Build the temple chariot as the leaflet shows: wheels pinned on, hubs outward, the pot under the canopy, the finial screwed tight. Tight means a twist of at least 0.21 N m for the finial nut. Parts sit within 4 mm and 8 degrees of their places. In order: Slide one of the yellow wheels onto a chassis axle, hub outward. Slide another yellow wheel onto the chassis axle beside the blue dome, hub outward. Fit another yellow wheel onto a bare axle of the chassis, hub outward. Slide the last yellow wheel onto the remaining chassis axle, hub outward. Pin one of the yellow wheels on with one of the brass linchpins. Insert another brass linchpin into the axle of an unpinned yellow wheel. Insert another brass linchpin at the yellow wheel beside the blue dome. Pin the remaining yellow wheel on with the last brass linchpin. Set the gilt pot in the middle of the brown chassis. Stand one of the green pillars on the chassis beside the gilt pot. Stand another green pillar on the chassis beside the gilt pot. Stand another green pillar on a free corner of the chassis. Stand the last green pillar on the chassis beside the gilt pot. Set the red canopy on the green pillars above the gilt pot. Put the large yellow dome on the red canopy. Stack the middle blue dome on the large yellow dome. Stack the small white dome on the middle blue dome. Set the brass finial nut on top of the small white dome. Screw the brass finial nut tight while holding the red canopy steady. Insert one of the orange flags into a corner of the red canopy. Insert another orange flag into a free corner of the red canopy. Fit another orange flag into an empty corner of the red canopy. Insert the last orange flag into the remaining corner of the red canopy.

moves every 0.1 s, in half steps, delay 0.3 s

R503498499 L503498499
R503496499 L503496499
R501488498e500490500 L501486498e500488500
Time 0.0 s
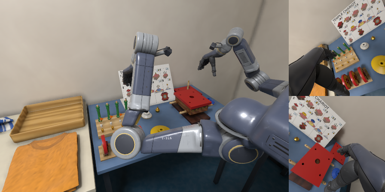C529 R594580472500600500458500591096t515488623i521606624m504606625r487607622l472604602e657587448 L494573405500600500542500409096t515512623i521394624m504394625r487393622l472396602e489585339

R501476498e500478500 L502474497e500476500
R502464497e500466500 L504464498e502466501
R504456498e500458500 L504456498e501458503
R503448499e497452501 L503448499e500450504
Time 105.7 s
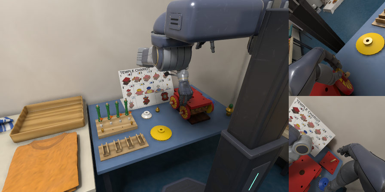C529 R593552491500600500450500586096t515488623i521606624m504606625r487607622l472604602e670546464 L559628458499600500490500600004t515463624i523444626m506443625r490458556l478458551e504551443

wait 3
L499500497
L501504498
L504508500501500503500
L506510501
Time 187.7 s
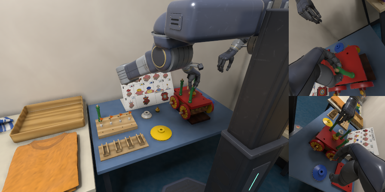C529 R640592509500600500406500465039t515520624i524574626m507573625r490541566l478539559e685533450 L575604466498600500419499441016t515470624i524439625m507438625r490457556l478458551e481564425

Lt503479493i498510497m499511495
Lt503477492i498512496m499512495
L499498497
hold
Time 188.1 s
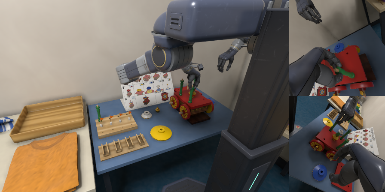C529 R640592509500600500406500465039t515520624i524574626m507573625r490541566l478539559e685532450 L575604466499600500419499441016t515470624i524440625m507438625r490457556l478458551e481564425

L499500497
hold
Lt502485496i498507498m500507497
Lt500497500i500501500m500501500
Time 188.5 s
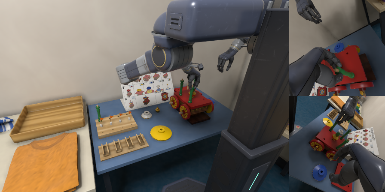C529 R640592509500600500406500465039t515520624i524574626m507573625r490541566l478539559e685533450 L575604466499600500419499441016t515470624i524440625m506438625r490457556l478458551e481564426

Lt500501500i500499500m500499500
Lt500502500i500498500m500497500
Lt500503500i500496500m500496500
Lt500506500i500492500m500494500r500501501l500501501
Lt500507500i500491500m500493500r500501502l500500503
Lt500505500r500500505l500501503
Lt500502500r500501504l501502506
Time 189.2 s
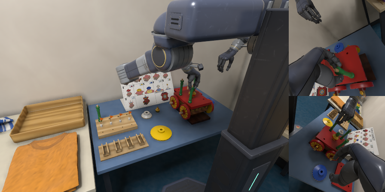C529 R640592509500600500406500465039t515520624i524574626m507573625r490541566l478539559e685532450 L575604466498600500419499441023t515473625i524436625m506434625r490457556l478458551e481564426

Lr500501507
L499492497i500499500l500500503
L499476497r500501504l500500502
L495456497r500500502
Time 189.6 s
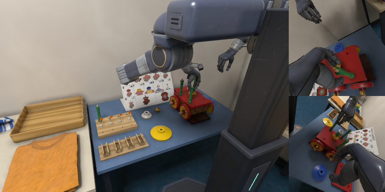C529 R640592509500600500406500465039t515520624i524574626m507573625r490541566l478539559e685532450 L575604466499600500419499441036t515479625i524428625m506428625r490459561l478460556e481564426

L484436497500498500500
L462438495500494500500l501500501
L430464493500490500500e450486465
L403492488500486500500e436500435
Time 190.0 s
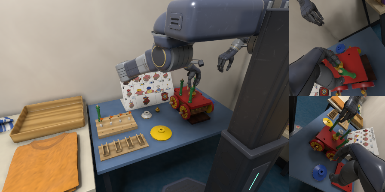C529 R640592509500600500406500465039t515520624i524574626m507573625r490541566l478539559e685532450 L574597466499600500419499441036t515479625i524428625m506428625r490460566l478461559e481562427

L393510488500484500500e436512417
L394518488500484500500e444516410
L396520489500484500500e453514406
L396520489500484500500e461512403
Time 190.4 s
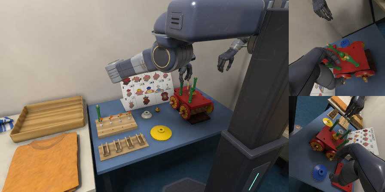C529 R640592509500600500406500465039t515520624i524574626m507573625r490541566l478539559e685532450 L557591465499600500425499434036t515479625i524428625m506428625r490459566l479461560e471559419

L394520488500484500500
L394520488498484499500
L393520490499484502500
L393522490499484502500e489500421
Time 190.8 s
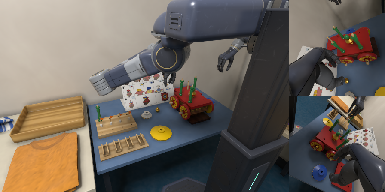C529 R640592509500600500406500465039t515520624i524574626m507573625r490541566l478539559e685532450 L534595463499600501433500425036t515479625i524428625m506428625r490459566l479461560e460562398

L394520488500484500500e495498424
L394520488500484500500e501500434
L396520489500484500500e505500444
L395520491500484500500e506500452
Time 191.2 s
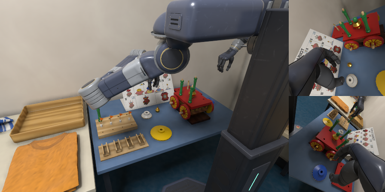C529 R640592509500600500406500465039t515520624i524574626m507573625r490541566l478539559e685533450 L511600461499600500443500418036t515479625i524428625m506428625r490459566l479461560e456564377

L395520491500484500500e506500461
L396520489499484502500
L394520488499484502500
L394520488500484500500
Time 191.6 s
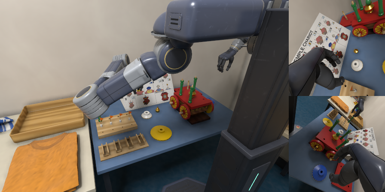C529 R640592509500600500406500465039t515520624i524574626m507573625r490541566l478539559e685532450 L488605460500600500454500411036t515479625i524428625m506428625r490459566l479461560e457564364

L396520489500484500500e502498492
L395518491500484500500e496492498
L395520491502484501500e496494505
L398520490502484501500
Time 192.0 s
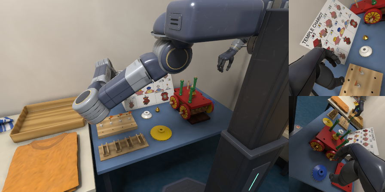C529 R640592509500600500406500465039t515520624i524574626m507573625r490541566l478539559e685533450 L467609458500600500463500407036t515479625i524428625m506428625r490459566l479461560e459565358

L401518489499484502500
L410516492499486502500
L432512493500490500500
L456508494502494501500
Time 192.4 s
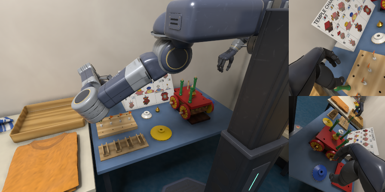C529 R640592509500600500406500465039t515520624i524574626m507573625r490541566l478539559e685533450 L441614456500600500477500403036t515479625i524428625m506428625r490459566l479461560e458564358

L480502495
hold
hold
hold
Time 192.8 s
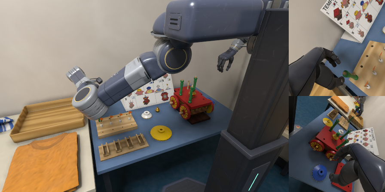C529 R640592509500600500406500465039t515520624i524574626m507573625r490541566l478539559e685533450 L428617455500600500483500401036t515479625i524428625m506428625r490459566l479461560e457564362

hold
L501518498e498500504
L501536498
L501542498
L501538498500498500500
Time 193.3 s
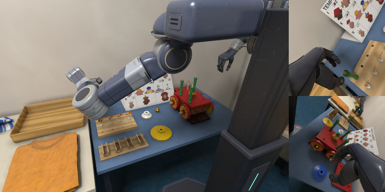C529 R640592509500600500406500465039t515520624i524574626m507573625r490541566l478539559e685533450 L428617455500600500483500401036t515479625i524428625m506428625r490459566l479461560e458564362

L499532497
L502524496
L501514498
hold
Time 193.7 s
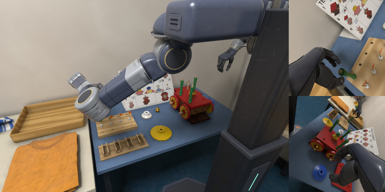C529 R640592509500600500406500465039t515520624i524574626m507573625r490541566l478539559e685533450 L428625455500600500484500401036t515479625i524428625m506428625r490459566l479461560e459567363

L501498498
hold
hold
hold
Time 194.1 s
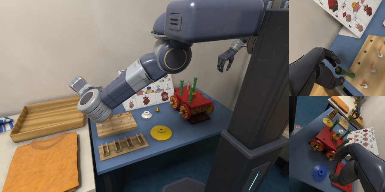C529 R640592509500600500406500465039t515520624i524574626m507573625r490541566l478539559e685533450 L428629455500600500484500401036t515479625i524428625m506428625r490459566l479461560e460569364

Lt500494500i500505500m500504500
hold
Lt500494500i500505500m500504500
Lt500495500i500505500m500504500
Lt500495500i500505500m500504500
Lt500495500i500505500m500504500
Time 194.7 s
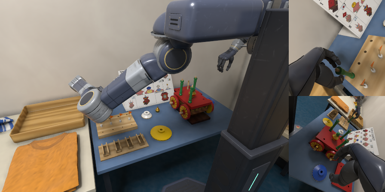C529 R640592509500600500406500465039t515520624i524574626m507573625r490541566l478539559e685533450 L428629455500600500484500401029t515475625i524431625m506431625r490459566l479461560e460569363

Lt500495500i500505500m500504500
Lt500498499i499501500m501500500
Lt501489496i499504498m500504498r500500499l500500499
Lt502479492i498509496m500508496r500500497l500500497
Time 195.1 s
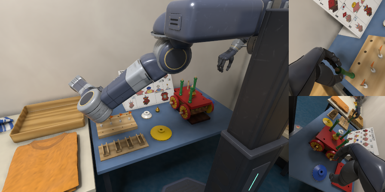C529 R640592509500600500406500465039t515520624i524574626m507573625r490541566l478539559e685533450 L428629455500600500484500401019t515470625i524437626m506436625r490459566l479461560e460569363

Lt503474490i498513496m499512495
Lr500500497l501500497
Lr500500497l501499498
Ll501499498
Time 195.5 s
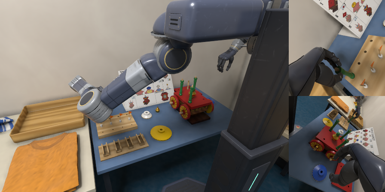C529 R640592509500600500406500465039t515520624i524574626m507573625r490541566l478539559e685533450 L428629455500600500484500401017t515468624i524437625m506436625r490459565l479461558e460569363

L501486498r500500497l500500498
L501464498
L512444499499504502500r500499497l500500498e487474491
L534434503498506499500e486470487
L559438507498510499500e491478487
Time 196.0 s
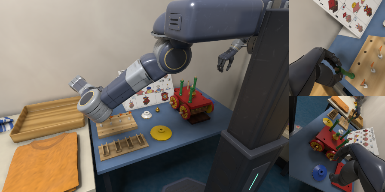C529 R640592509500600500406500465039t515520624i524574626m507573625r490541566l478539559e685533450 L428628455500600500484500401016t515467624i524438625m506436625r490459561l479460555e460568363

R501500498 L582448509500514500500t502477491i498512495r500499498l500499498e495488487
L593454510500516500500e498492490
L598456510500518500500e496490498
L598458510501518498500r499499499l500499500e494490504
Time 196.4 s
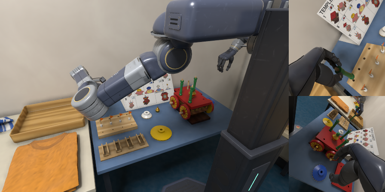C529 R640592509500600500406500465039t515520624i524574626m507573625r490541566l478539559e685532450 L435615456500600500479500402016t515467624i524437626m506436625r490459558l479460553e457563360

L598460510501516498500e492490512
L598462510498516499500e490490520
L599464511498518499500e490488526
L600464513501518498500e489488532
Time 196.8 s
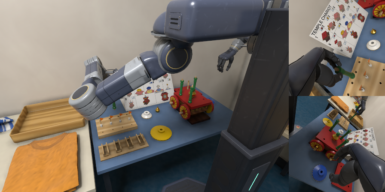C529 R640592509500600500406500465039t515520624i524574626m507573625r490541566l478539559e685533450 L456605458499600500467500406015t515467624i524438625m506436625r490458556l478459551e457561359

L599466511501518498500e490488539
L599466511501518498500e489488546
L599466511500518500500e491486556
L599466511500518500500e492484563
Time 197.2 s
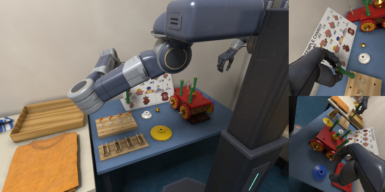C529 R640592509500600500406500465039t515520624i524574626m507573625r490541566l478539559e685532450 L478597461499600500455499411015t515467624i524438625m506436625r490457556l478458551e454558364

L599466511501516498500e495482569
L599468511501516498500e501482576
L599466511501518498500e506478583
L599466511500518500500e511476588
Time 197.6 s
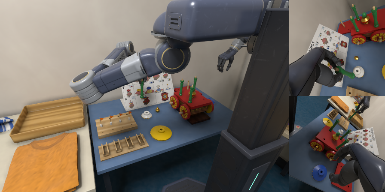C529 R640592509500600500406500465039t515520624i524574626m507573625r490541566l478539559e685532450 L497591463499600499444499417015t515467624i524438625m506436625r490457556l478458551e452555375

L600466509500518500500e518476591
L600466509501518498500e527476591
L599466511501518498500e532474589
L599466511501516498500e541472589
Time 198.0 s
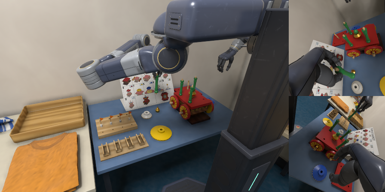C529 R640592509500600500406500465039t515520624i524574626m507573625r490541566l478539559e685532450 L522582467499600499433499426015t514467624i524438625m506436625r490457556l478458551e453550393

L599466511501516498500e549474586
L598468508500518500500e557474584
L598468510500518500500e562474577
L599480511501518498500e569482569
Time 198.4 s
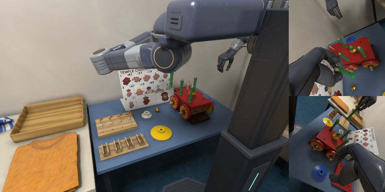C529 R640592509500600500406500465039t515520624i524574626m507573625r490541566l478539559e685532450 L542576469500600499424499435015t514467624i524438625m506436625r490457556l478458551e460544414

L600498509501518498500e572488562
L594524508503516499500
L585548508503514499500t504477492
L577566506501514498500
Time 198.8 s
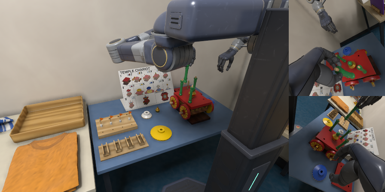C529 R640592509500600500406500465039t515520624i524574626m507573625r490541566l478539559e685532450 L567569473500600499415499447015t514467624i524438625m506436625r490457556l478458551e475538431

L571574506501512498500
L564574507503512499500e555532516
L554570504503510499500
L537562502501506498500
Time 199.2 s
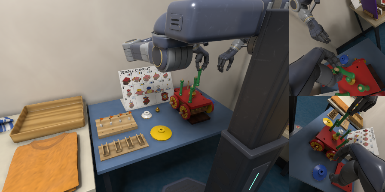C529 R640592509500600500406500465039t515520624i524574626m507573625r490541566l478539559e685533450 L587579475500600499410499457016t515468624i524438625m506437625r490457556l478458551e490541441

L518552500
L504534497
hold
hold
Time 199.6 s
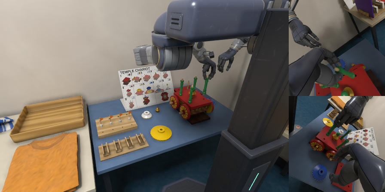C529 R640592509500600500406500465039t515520624i524574626m507573625r490541566l478539559e685532450 L599594476500600499407499464016t515468624i524438625m506437625r490457556l478458551e501548443

L499498497
hold
L499500497
L497504496502500501500
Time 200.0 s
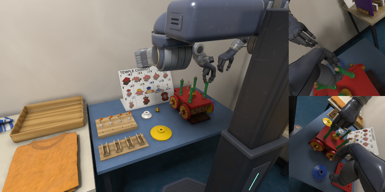C529 R640592509500600500406500465039t515520624i524574626m507573625r490541566l478539559e685532450 L600598476500600500407500464016t515468624i524438625m506437625r490457556l478458551e502551443

L495506496503500499500
L495506496
L497506496
L499506497
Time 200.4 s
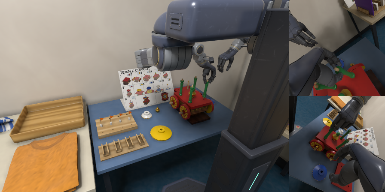C529 R640592509500600500406500465039t515520624i524574626m507573625r490541566l478539559e685532450 L600599476500600500407500464016t515468624i524438625m506437625r490457556l478458551e502551443

L501506498
hold
L499502497
L497502496
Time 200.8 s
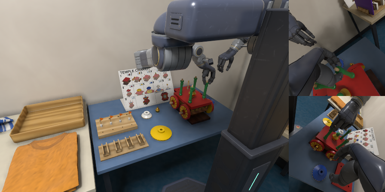C529 R640592509500600500406500465039t515520624i524574626m507573625r490541566l478539559e685532450 L600601476501600501407501464016t515468624i524438625m506437625r490457556l478458551e501552442

L497504496
L499506497
L499508497e504496502
L500510496
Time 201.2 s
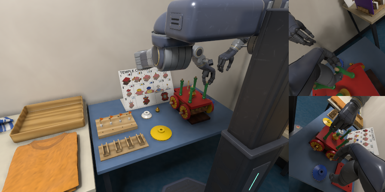C529 R640592509500600500406500465039t515520624i524574626m507573625r490541566l478539559e685533450 L600602476501600501407501464016t515468624i524438625m506437625r490457556l478458551e501553442

L499506497
hold
hold
Ri499501500
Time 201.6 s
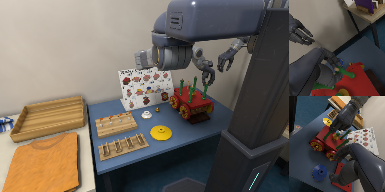C529 R640592509500600500406500465039t515520624i524574626m507573625r490541566l478539559e685532450 L600604476501600501407501464016t515468624i524438625m506437625r490457556l478458551e501553442

Rt500493501i498509501m499492497
Rt500481501i495521501m498478479
Rt500473499i495527499m499471459
Rt501475498i494522497m501480460
Ri496512497m501493475
Ri497504498m501499491
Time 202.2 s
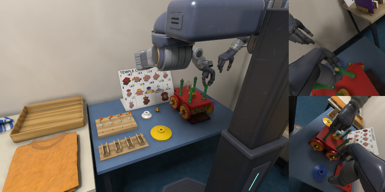C529 R640592509500600500406500465050t514508626i521589627m505556612r490541566l478539559e685532450 L600604476501600501407501464015t515468624i524438625m506437625r490457556l478458551e501553442

Rm500500495
Rm500501495
hold
R491504505500504500500t500513501i500485502 Lt501488496i499506498m500506497
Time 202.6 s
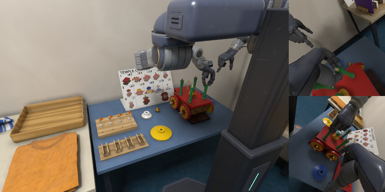C529 R640592509500600500406500465071t515488623i516605624m506543578r490541566l478539559e685532450 L600604476501600501407501464015t515468624i524438625m506437625r490457556l478458551e501553442

R480512517500512500500t500517501i500481502 Lt500499500i500501500m500501500
R467522531500520500500i500484501 Lt500502500i500499500m500499500
R457530543501528498500t500512500i500488500 Lt500502500i500497500m500497500
R451534550501534498500t500515500i500488500e477518529 Lt500503500i500496500m500496500
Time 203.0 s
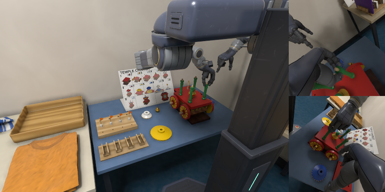C529 R640593510500600500406500466068t515491624i515602624m506544574r490541566l478539559e685533450 L600604476501600501407501464016t515468624i524438625m506437625r490457556l478458551e501553442

R449536551502534501500t500515500i500488500e476518526 Lt500509500i500491500m500491500r500501502l500501501
R449536551502534501500t500512500i500488500e473522527 Lt500508500i499493500m500494500r501503503l500500503
R449536551502534501500t500509500i500493500e471522528 Lr500502506l500501504
R449536551503536499500t500507500i500495500e469518532 Lr500501504
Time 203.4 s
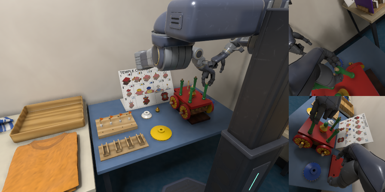C529 R631599519500600499401500486038t515510624i515581625m506544574r490541566l478539559e681537455 L600604476501600501407501464022t515471624i525435625m506434625r490457556l478458551e501553442

R449536551501536498500t500502500i500496500e465518532 Lm500500501r500500503l501502505
R447536550502534501500t500503500e462518533 Lr500500502l501502503
R448536552502534501500t500504499i500495499e457518533 Lr500500502l501501503
R448536552503534499500t500502500i500499500e455514534 Lr500500502
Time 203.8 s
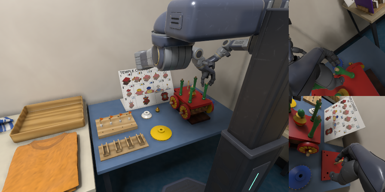C529 R619609533500600499401500515018t515524624i516570625m506544574r490541566l478539559e674541462 L600604476501600501407501464036t515479624i524428625m506428625r490460562l478459555e501553442

R449536551503534499500t500506499i500493499r500500499 Lr500500502
R449536549503534499500t500498500i500501500r500499500 L499490497r500500502l500500501
R452534548502534501500t499499500i499502500 L499472497
R458528540502528501500r500500501 L492454494
